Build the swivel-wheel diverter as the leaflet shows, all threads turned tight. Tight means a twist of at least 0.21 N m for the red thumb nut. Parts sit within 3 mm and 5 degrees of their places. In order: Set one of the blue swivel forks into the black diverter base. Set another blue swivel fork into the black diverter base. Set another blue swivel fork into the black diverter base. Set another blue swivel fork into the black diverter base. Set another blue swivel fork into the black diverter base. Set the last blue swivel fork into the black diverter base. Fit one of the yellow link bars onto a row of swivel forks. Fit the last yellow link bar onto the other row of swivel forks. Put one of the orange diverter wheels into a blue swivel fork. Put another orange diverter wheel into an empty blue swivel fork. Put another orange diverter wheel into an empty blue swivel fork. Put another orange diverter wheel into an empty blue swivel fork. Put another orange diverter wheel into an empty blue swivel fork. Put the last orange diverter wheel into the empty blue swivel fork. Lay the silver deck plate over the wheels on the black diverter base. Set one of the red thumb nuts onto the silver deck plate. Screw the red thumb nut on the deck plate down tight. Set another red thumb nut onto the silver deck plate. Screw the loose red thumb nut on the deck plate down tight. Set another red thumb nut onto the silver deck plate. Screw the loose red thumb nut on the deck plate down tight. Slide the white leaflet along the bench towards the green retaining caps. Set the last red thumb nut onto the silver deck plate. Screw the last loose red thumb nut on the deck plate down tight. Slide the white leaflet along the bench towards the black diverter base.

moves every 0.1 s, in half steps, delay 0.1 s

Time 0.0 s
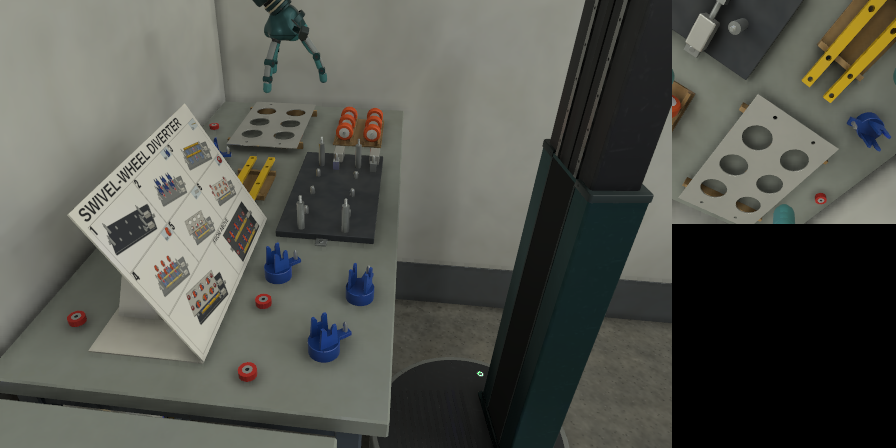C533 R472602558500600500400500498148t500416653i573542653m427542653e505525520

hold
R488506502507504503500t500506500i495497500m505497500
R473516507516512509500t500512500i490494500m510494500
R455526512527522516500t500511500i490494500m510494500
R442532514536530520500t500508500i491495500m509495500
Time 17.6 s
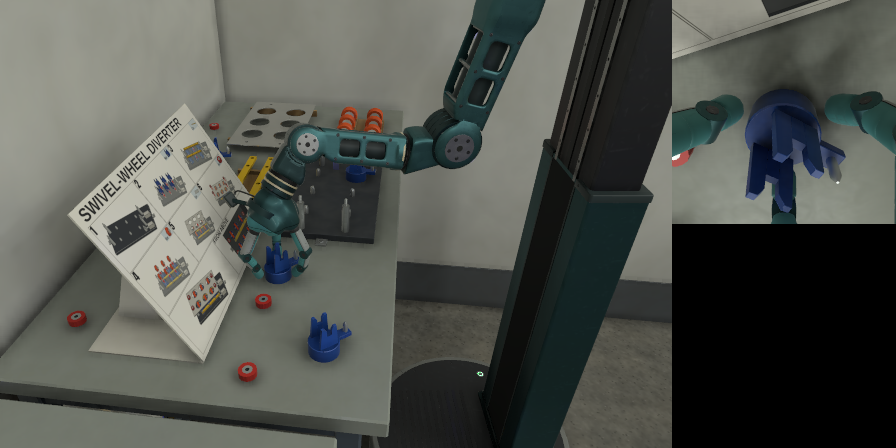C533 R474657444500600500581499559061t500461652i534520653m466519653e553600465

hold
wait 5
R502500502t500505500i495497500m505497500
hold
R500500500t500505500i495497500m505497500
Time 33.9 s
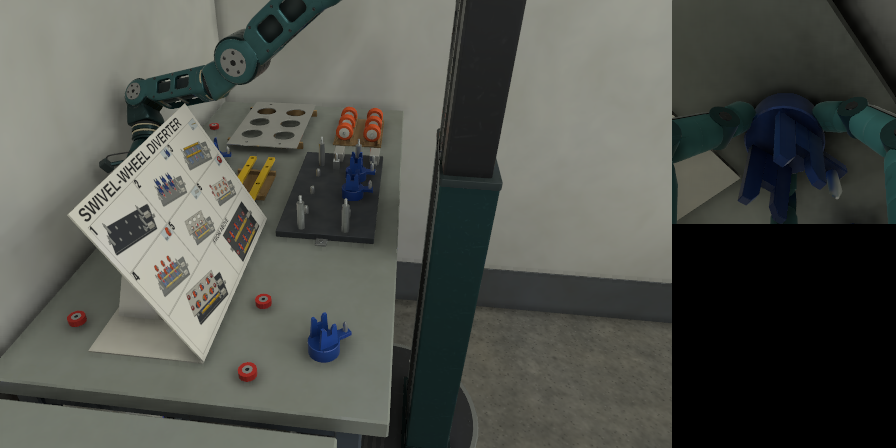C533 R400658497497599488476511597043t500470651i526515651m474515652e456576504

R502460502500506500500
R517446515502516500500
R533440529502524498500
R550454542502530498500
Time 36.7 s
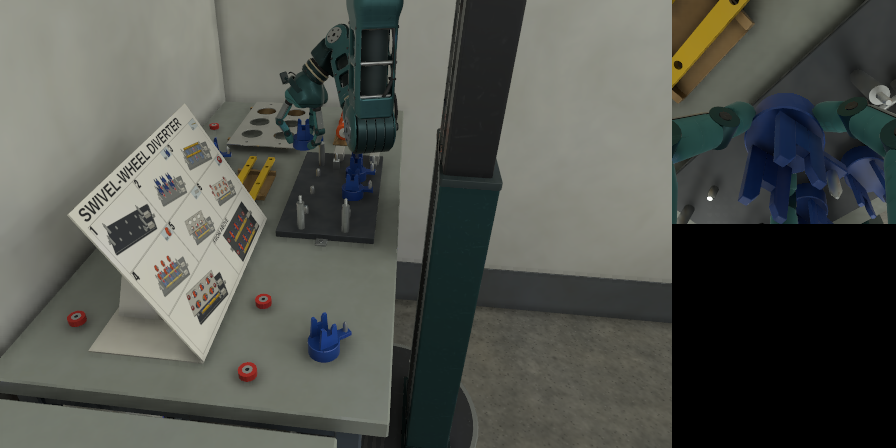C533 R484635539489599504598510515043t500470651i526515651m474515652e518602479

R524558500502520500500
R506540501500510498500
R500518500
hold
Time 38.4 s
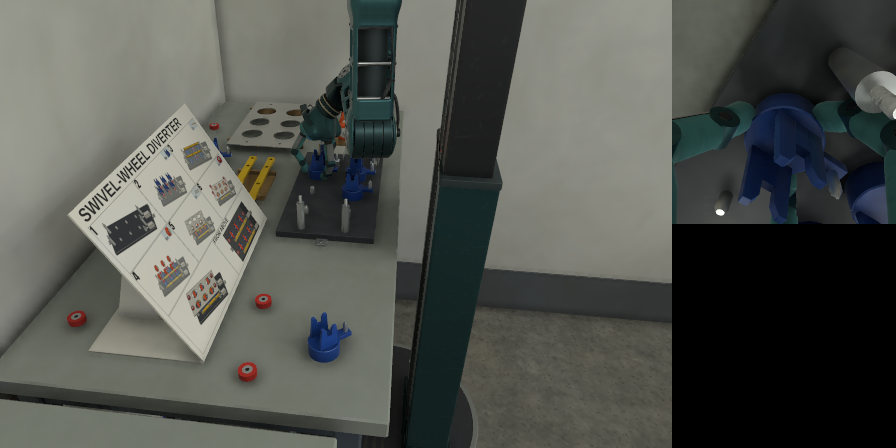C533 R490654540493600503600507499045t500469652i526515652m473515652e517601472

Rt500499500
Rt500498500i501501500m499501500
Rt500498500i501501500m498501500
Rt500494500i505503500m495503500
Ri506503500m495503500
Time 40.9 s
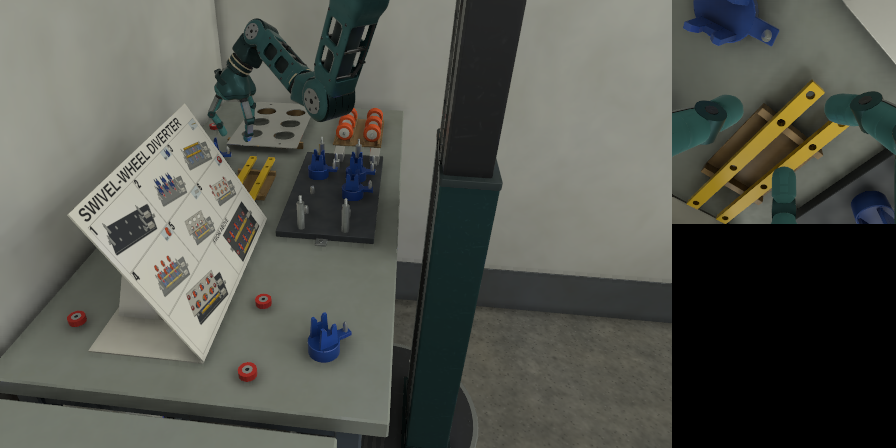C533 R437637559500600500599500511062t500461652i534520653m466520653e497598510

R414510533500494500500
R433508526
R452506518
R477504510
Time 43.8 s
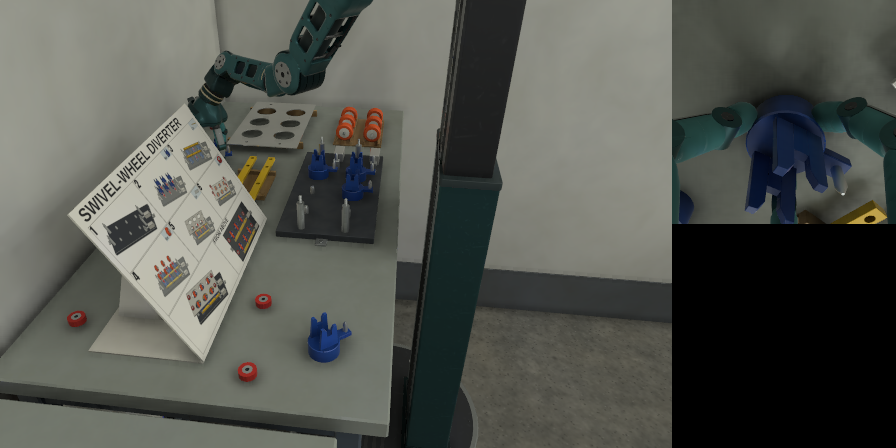C533 R419658566500600501599500514043t500471652i525515651m473516652e482587522

R500462500i481489491
R500438498
R500420498
R500410500t500518493i479488490m524486488
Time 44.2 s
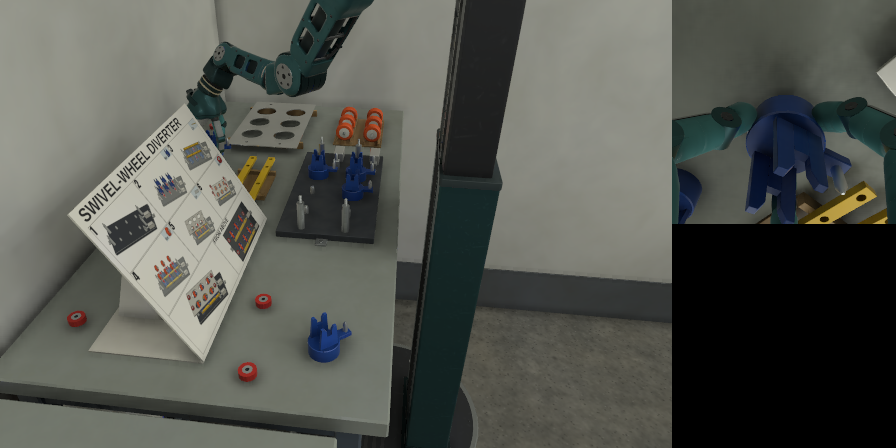C533 R418650566500600501599500514043t500471652i525515651m473516652e482588521

R500414500
R500430500i478487490m524485488
R500450500
R500474500
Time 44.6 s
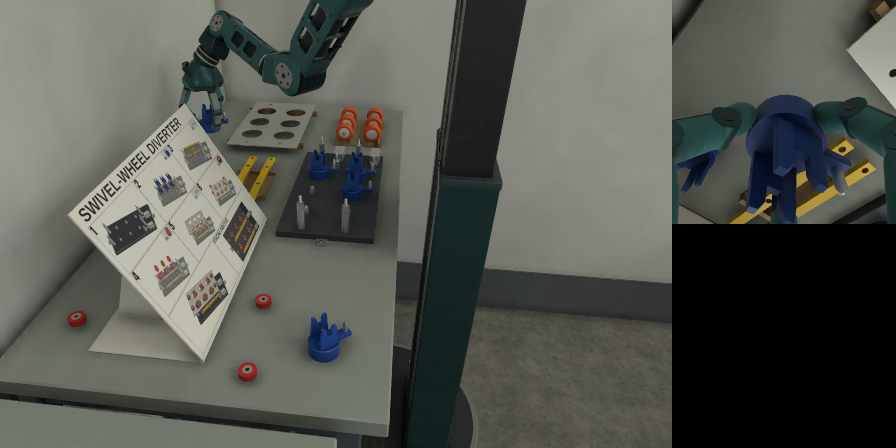C533 R418633566500600501599500514043t500471652i525515651m473516652e482588522

hold
hold
Ri479488490m523485488
B499500499
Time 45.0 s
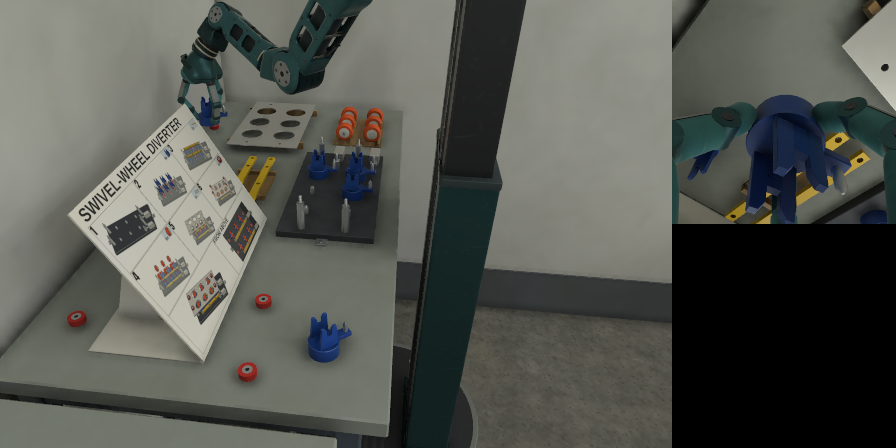C533 R419630566500600501599500514043t500471652i525515652m473516652e481587522

B495500492
B487500479
R504498501 B477501465
R509496503 B468501455
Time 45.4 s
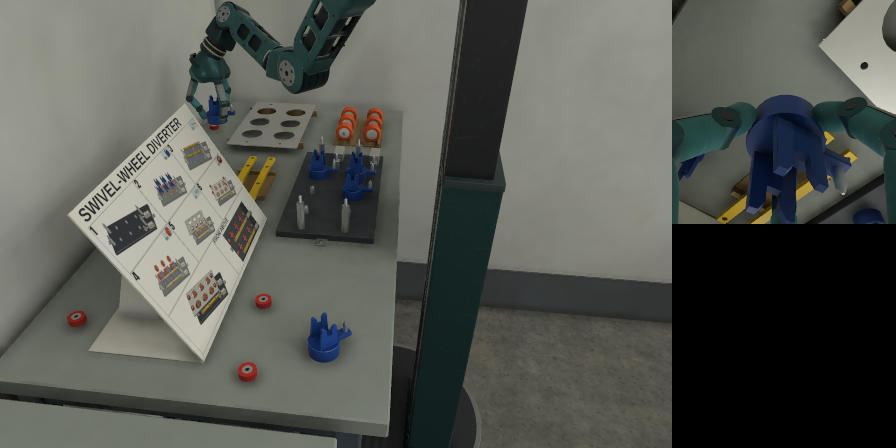C533 R425630571501600501600499509043t500471652i525515652m473516652e485587524

Rm523485488 B461501448
R508496499m523485488 B457502439
Rm523485488 B454502431
Rm523485488 B454502430
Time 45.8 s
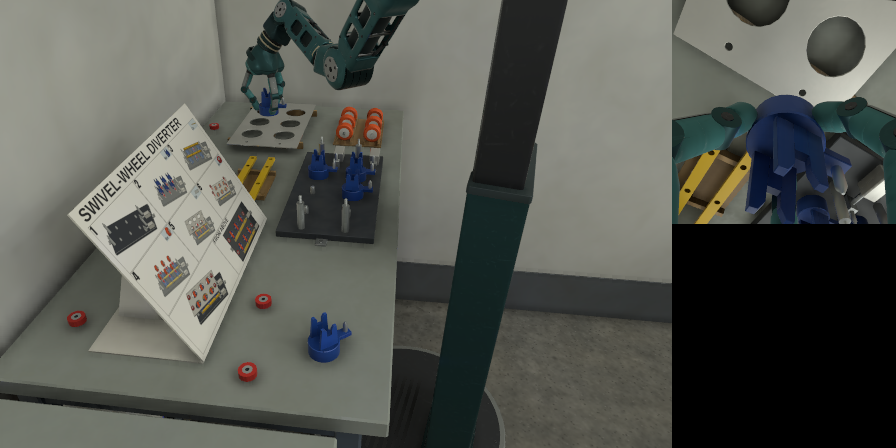C533 R461630586500600500600500491043t500471652i525515652m473516652e507587528

Rm523485488 B455502432
R500498500m523485488 B460502437
Rm523485488 B466501446
Rm523485488 B473501458
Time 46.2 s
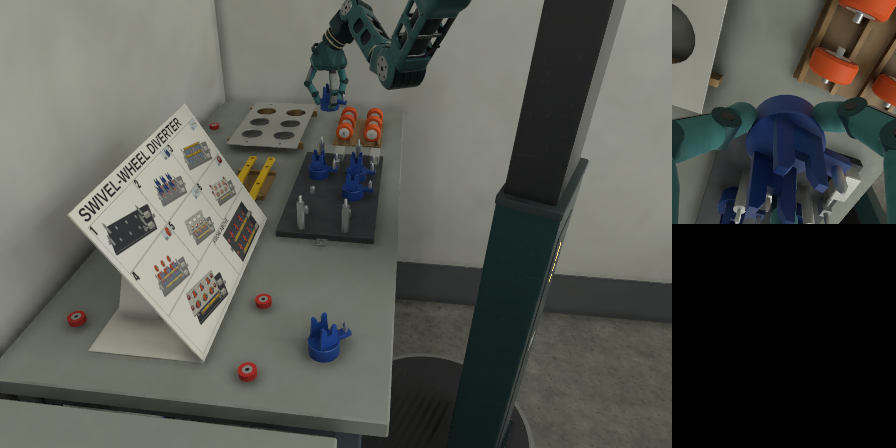C533 R500630594500600500596500472043t500471652i525515652m473516652e536587529

R492502499m523485488 B482500472
Rm523485488 B492500487
R490502500m523485488 B493500500
Rm523484488 B484500511
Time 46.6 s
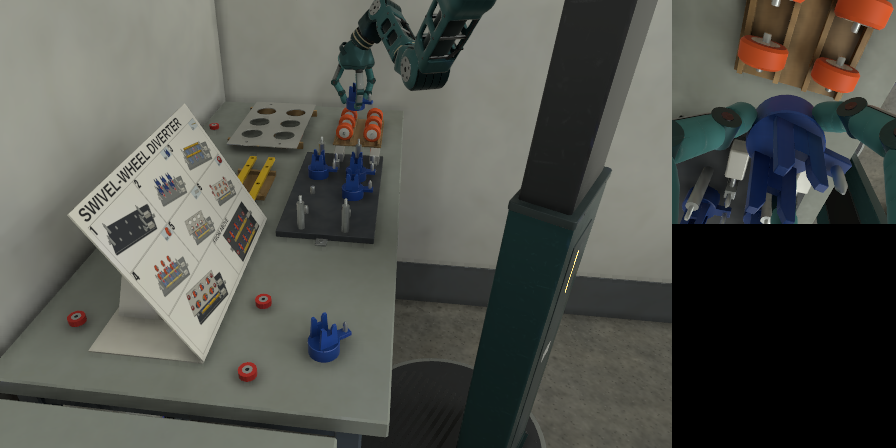C533 R514630595500600501594500466043t500471652i525515652m473516652e548587527

Rm523484488 B468499522
Rm523484488 B455498535
R512490488m523484488 B445497542
Rm523484488 B440497545
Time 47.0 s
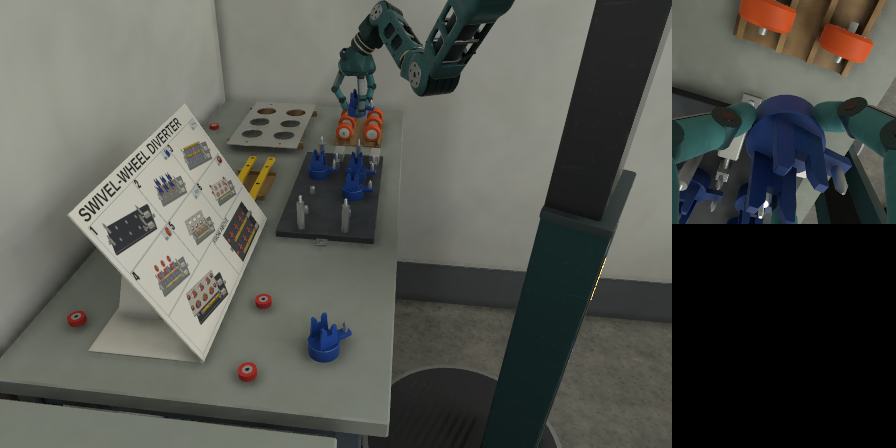C533 R516630582501600500596499472043t500471652i525515652m473516652e554587519

Rm523484488 B438497546
Rm523484488 B441497544
Rm523484488 B447497539
Rm523484488 B458498530
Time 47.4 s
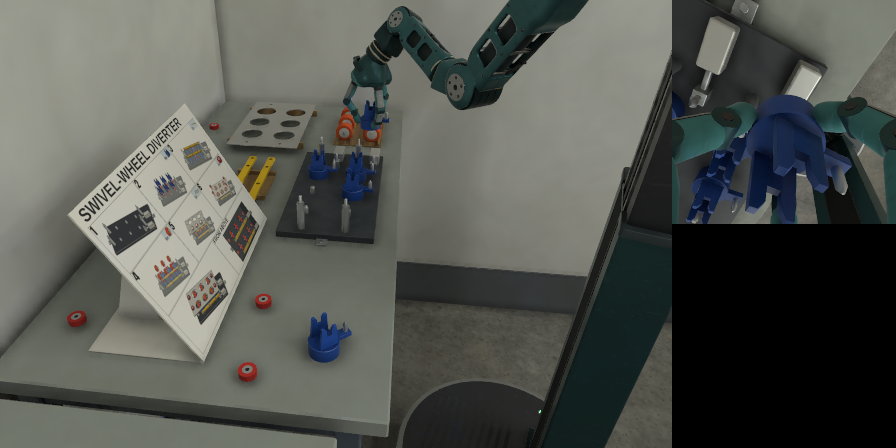C533 R523630559500600501599500485043t500471652i525515652m473516652e569587501

Rm523484488 B471499520
R496502503m523484488 B485499510
R495504505m523484488
Rm523484488
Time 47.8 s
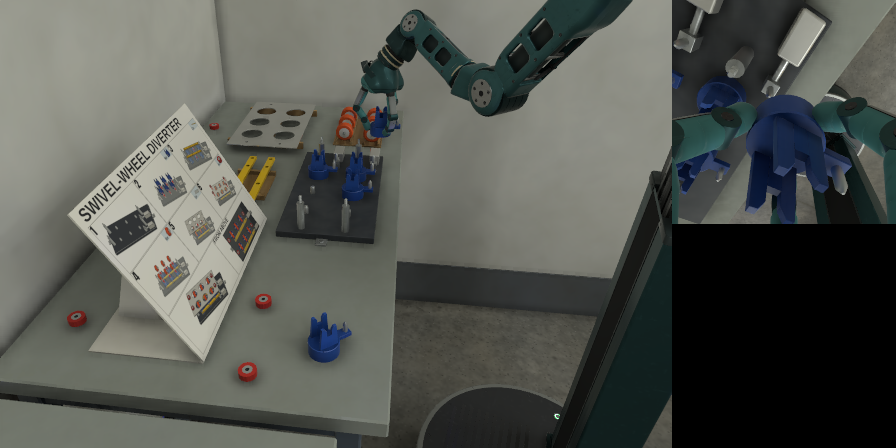C533 R528629549500600501600500490043t500471652i525515652m473516652e578587492

Rm523484488
Rm523484488
Rm523484488
Rm523484488
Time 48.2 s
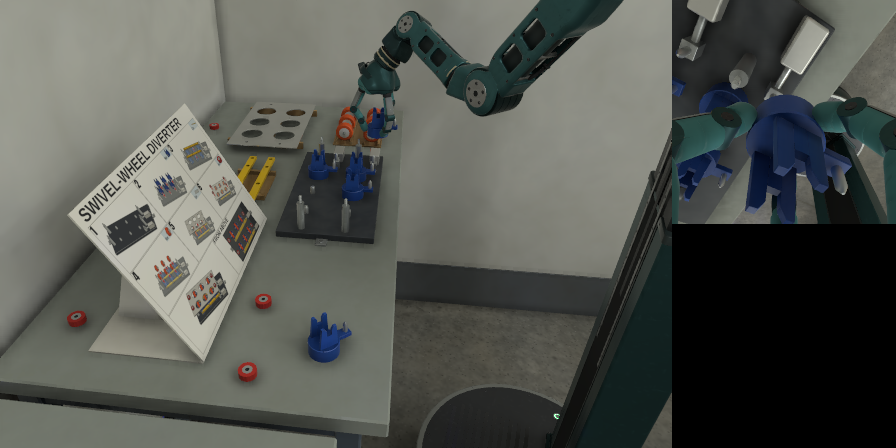C533 R527630550500600500600500490043t500471652i525515652m473516652e577587493

Rm523484488
Rm523484488
Rm523484488
Rm523483488
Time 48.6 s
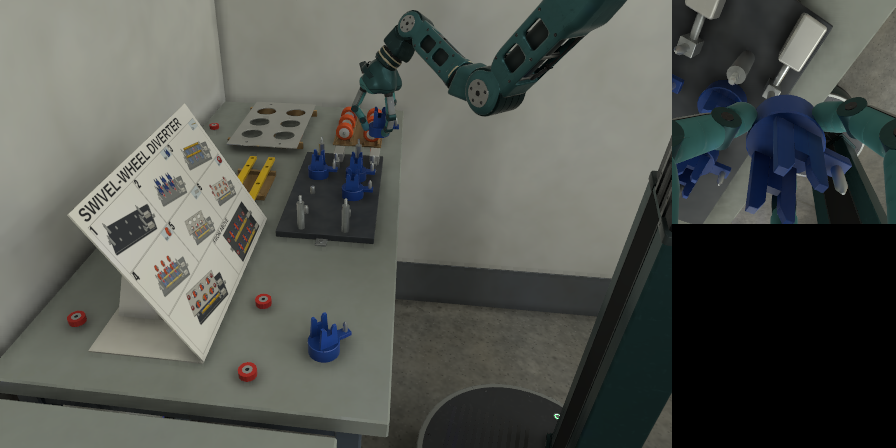C533 R527630550500600501600500490043t500471652i525515652m473516652e578587493

R495500495m523483488 B500500500
R478502479m523483488
R455506461m523483488
R432512445500502500500m523483488
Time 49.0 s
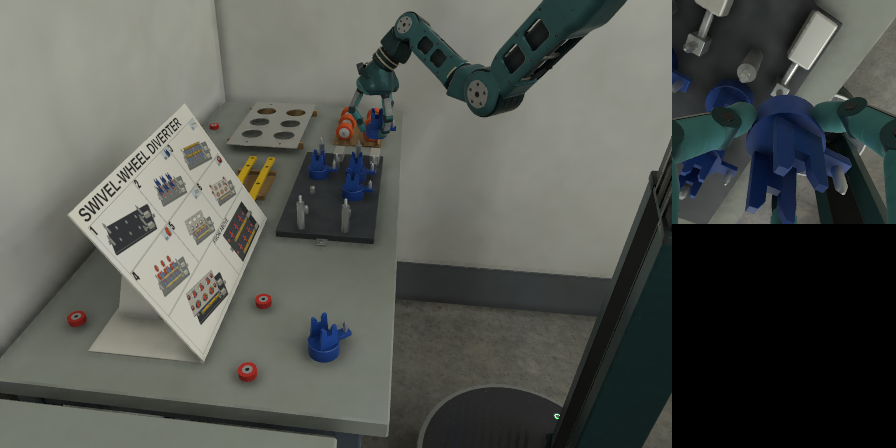C533 R524630548500600501599500490043t500471652i525515652m473516652e577587492

R420514435m523483488
R415514431m523483488
R415514431500502500500m523483488
R415514431m523483488
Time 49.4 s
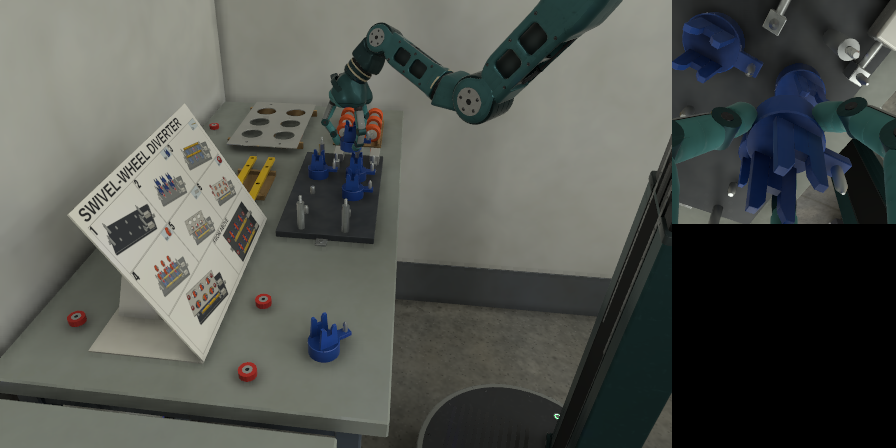C533 R507633534501600500599499489043t500471652i525515652m473516652e571588486

R418518433500502502500m523483488
R424532438m522483488
R436546448m522483488
R462552470m523483488
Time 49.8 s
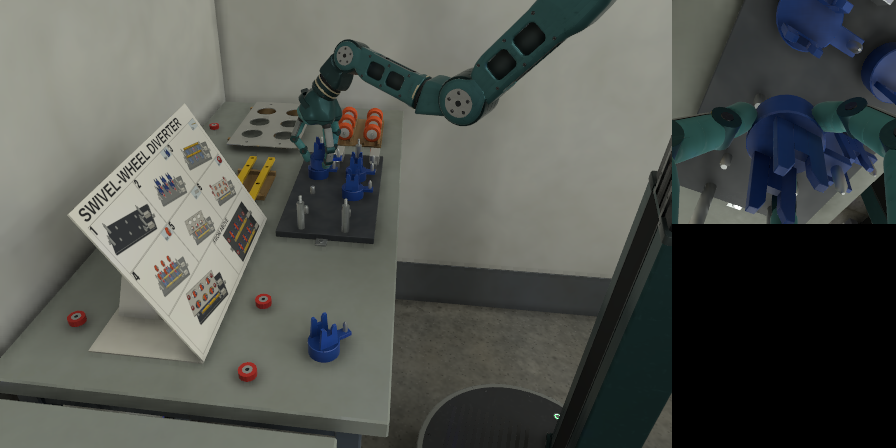C533 R491639521500600500599500488043t500471652i525515652m473516652e562586480

R486546488m523483488
R500526498m523483488
Rm523483487
R502498502500502500500m522483487
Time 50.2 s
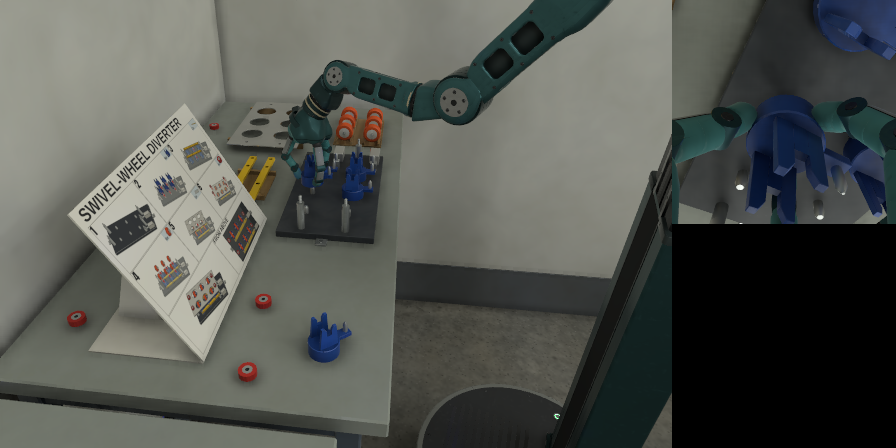C533 R487647518500600500599500488043t500471652i525515652m473516652e560585479

Rm522483487
Rm523482488
R500504500t500519492i477487489m524482487
R500514500498500502500m524481487
